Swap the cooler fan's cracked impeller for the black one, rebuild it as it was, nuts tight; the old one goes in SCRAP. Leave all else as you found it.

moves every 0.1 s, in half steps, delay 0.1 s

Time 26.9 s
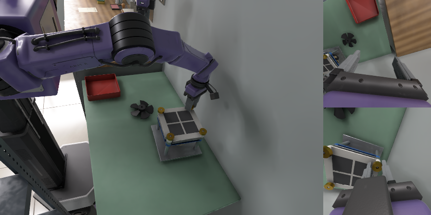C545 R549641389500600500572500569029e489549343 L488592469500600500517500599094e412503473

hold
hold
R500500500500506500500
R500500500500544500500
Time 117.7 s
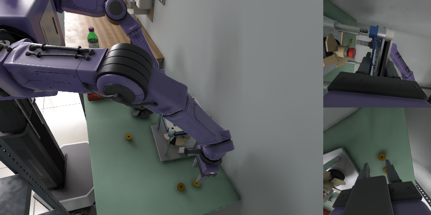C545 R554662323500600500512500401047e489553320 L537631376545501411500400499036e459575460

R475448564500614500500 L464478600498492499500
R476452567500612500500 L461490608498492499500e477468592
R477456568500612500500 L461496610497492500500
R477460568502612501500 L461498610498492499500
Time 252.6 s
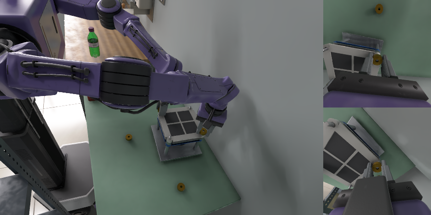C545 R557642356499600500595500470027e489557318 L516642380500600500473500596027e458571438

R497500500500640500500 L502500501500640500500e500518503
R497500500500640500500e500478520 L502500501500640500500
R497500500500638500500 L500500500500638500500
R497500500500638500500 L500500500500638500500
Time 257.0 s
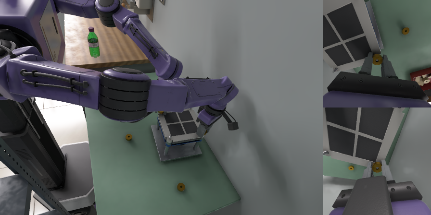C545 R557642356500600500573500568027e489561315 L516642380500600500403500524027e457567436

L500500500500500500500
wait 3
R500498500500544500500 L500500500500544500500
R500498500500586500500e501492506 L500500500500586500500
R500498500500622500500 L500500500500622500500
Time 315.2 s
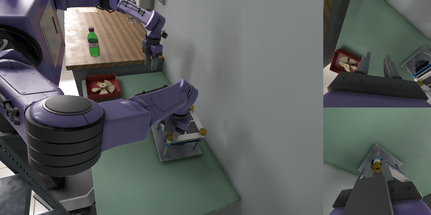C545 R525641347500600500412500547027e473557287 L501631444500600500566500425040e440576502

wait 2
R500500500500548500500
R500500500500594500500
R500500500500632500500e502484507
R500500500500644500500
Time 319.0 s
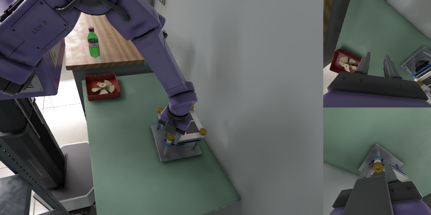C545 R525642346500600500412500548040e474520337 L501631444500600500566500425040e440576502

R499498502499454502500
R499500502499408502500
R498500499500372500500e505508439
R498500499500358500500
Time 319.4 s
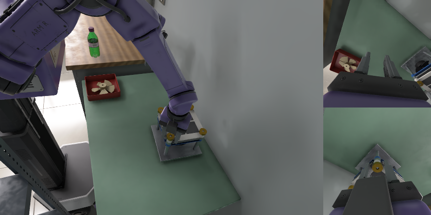C545 R524642347500600500404500529040e474521335 L501631444500600500566500425040e440576502

R498500499500354500500e504516424
R500500500500354500500
R500500500500352500500
R502500501500352500500e503530428
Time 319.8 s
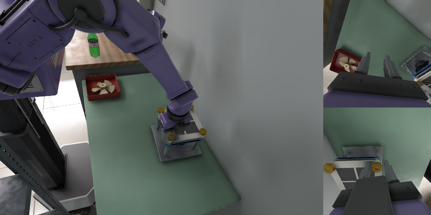C545 R524642347500600500413500450040e475523324 L501631444500600500566500425040e440576502

R500500500500352500500
R500500500500354500500
R500500500500354500500e500542433
R500500500500354500500
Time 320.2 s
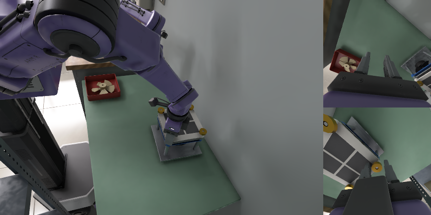C545 R524642347500600500479500402040e475528312 L501631444500600500566500425040e440576502

R500500500500354500500
R500500500500352500500e499546447
R500500500500352500500
R500500500500352500500
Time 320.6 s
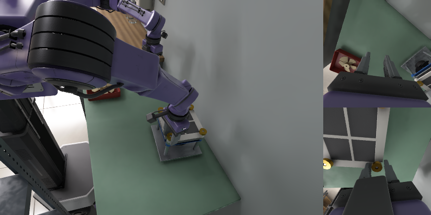C545 R524642347500600500550500413040e475535303 L501631444500600500566500425040e440576502

R500500500500354500500e497542463
R500500500500354500500
R500500500500352500500e495542466
R500500500500352500500
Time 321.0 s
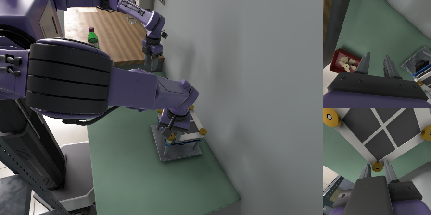C545 R524642347499600500599501489040e475542296 L501631444500600500566500425040e440576502

R498500499500352500500
R500500500500352500500e495534476
R500500500501352498500
R500500500500352500500
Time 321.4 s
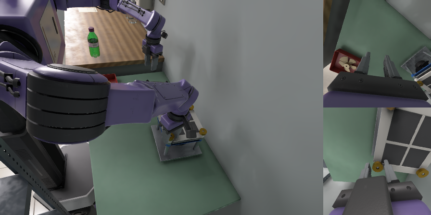C545 R524642347499600500581501558040e474548292 L501631444500600500566500425040e440576502

R500500500500352500500
R499500502500352500500e495526484
R499500502500352500500
R500500500500352500500
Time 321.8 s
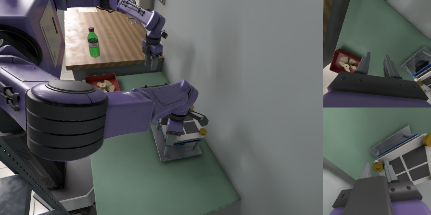C545 R525642347500600500500500600040e474552290 L501631444500600500566500425040e440576502

R500500500500352500500
R500500500500360500500e496522489
R500500500500400500500
R500500500500444500500
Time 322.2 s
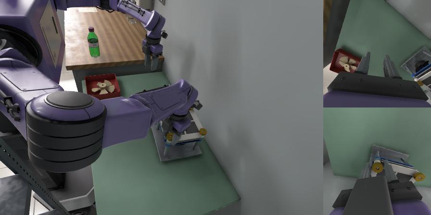C545 R525642347500600500433500575040e474556288 L501631444500600500566500425040e440576502

hold
R500500500502494501460
hold
hold
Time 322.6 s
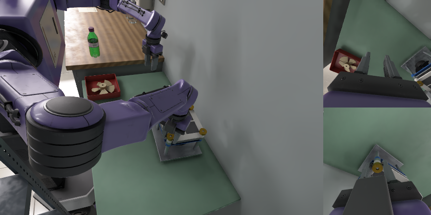C545 R524642347500600500412500548027e473557287 L501631444500600500566500425040e440576502

hold
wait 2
R500498500500548500500
R500498500500594500500
R500498500500632500500e501482506
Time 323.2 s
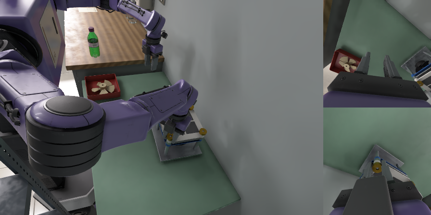C545 R524642347500600500418500557027e473557287 L501631444500600500566500425040e440576502

R500498500500642500500
R500498500500646500500
R501498498500648500500e503478510
R501498498500648500500
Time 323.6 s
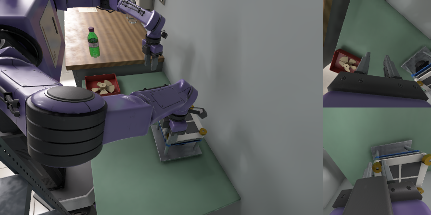C545 R524642347500600500483500599027e474554289 L501631444500600500566500425040e440576502

R501498498500648500500
R501498498500648500500e502472514
R502498497500648500500
R501498496498648499500
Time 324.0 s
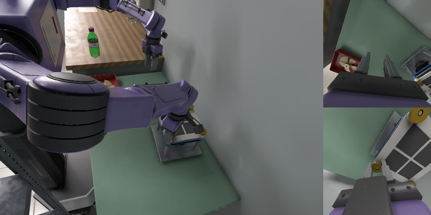C545 R524642347500600500562500578027e474550291 L501631444500600500566500425040e440576502

R501498496498648499500e501468518
R501498496498648499500
R501498496498648499500
R499498494498648499500e502460531
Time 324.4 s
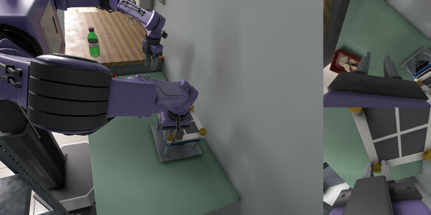C545 R525642347500600500599500517027e475545294 L501631444500600500566500425040e440576502

R498498496500648500500
R498498496500648500500
R498498496500648500500e502456544
R498498496500648500500
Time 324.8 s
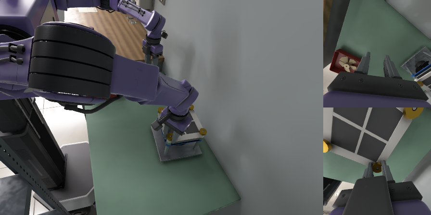C545 R525642347500600500572500430027e475538300 L501631444500600500566500425040e440576502

R498498496499648502500e500458550
R498498496500648500500
R497498498500648500500
R497498498500648500500e500462564
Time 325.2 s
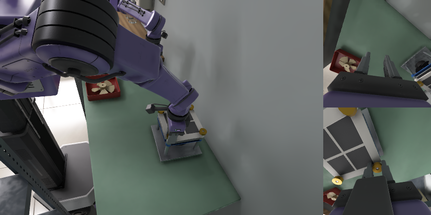C545 R525642347500600500497500400027e476531308 L501631444500600500566500425040e440576502

R497498498500648500500
R497498498500648500500
R497498498500648500500e498472570
R497498498500648500500
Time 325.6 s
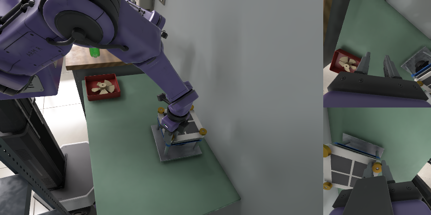C545 R525642347500600501431501428027e475525319 L501631444500600500566500425040e440576502

R498498499499648502500
R498498499499648502500e495486571
R498498499500640500500
R500498500500602500500
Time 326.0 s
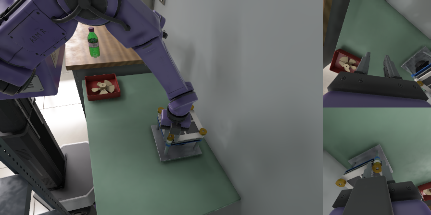C545 R524642347500600501401500513027e475522330 L501631444500600500566500425040e440576502

R500498500500562500500
R500498500498546499500
R501498498500550500500
R501498498500544500500
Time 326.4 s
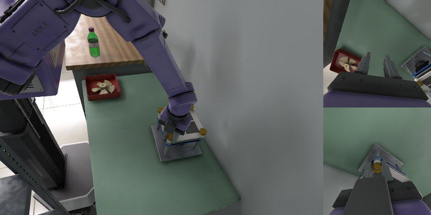C545 R524642347500600501414500552027e474521336 L501631444500600500566500425040e440576502

hold
R501498498498514499500
hold
hold
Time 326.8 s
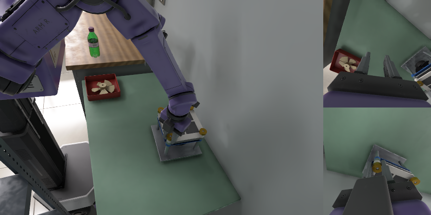C545 R524642347500600500423500564027e474521339 L501631444500600500566500425040e440576502

hold
R501498498500502500513
hold
R500500500
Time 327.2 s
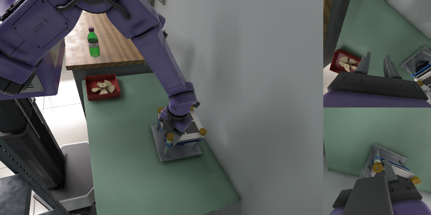C545 R525642347500600500424500565040e474521339 L501631444500600500566500425040e440576502

hold
hold
hold
hold
R498478499
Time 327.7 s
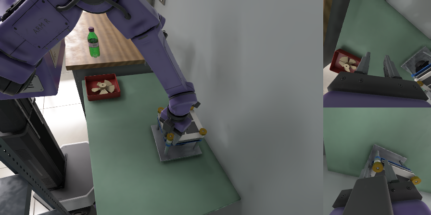C545 R525642347500600500424500565040e474521339 L501631444500600500566500425040e440576502

R494454498
R480426497e451450489
R461410496e433438486
R444404496e417432484
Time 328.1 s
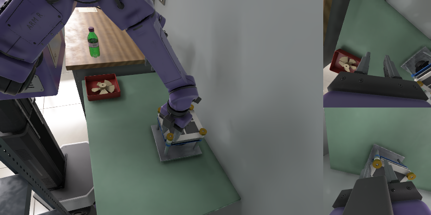C545 R523635346500600500424500565040e470517339 L501631444500600500566500425040e440576502

R433406493
R433418493e408442504
R438430494e414452512
R448446494
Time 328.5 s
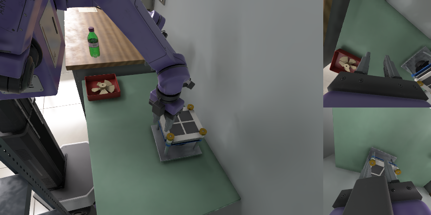C545 R514621345501600501424500565040e456506337 L501631444500600500566500425040e440576502

R458458496
R474474498e466486510
hold
hold
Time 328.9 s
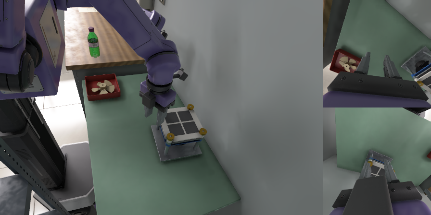C545 R507613345501600500424500565040e446501338 L501631444500600500566500425040e440576502

R500500500
hold
hold
hold
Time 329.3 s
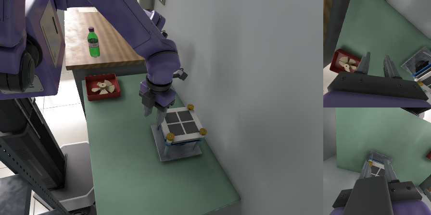C545 R506613345500600500424500565040e445501339 L501631444500600500566500425040e440576502

hold
hold
hold
hold
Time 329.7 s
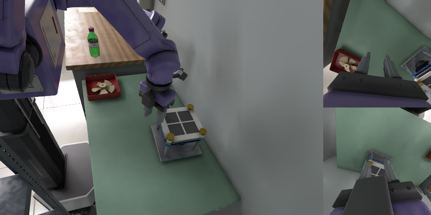C545 R506613345500600500424500565040e445501339 L501631444500600500566500425040e440576502

hold
hold
hold
hold
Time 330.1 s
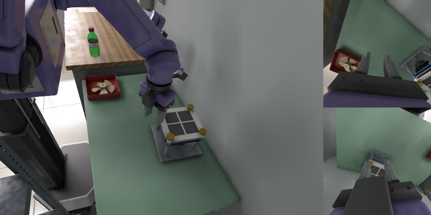C545 R506613345500600500424500565040e445501339 L501631444500600500566500425040e440576502

done
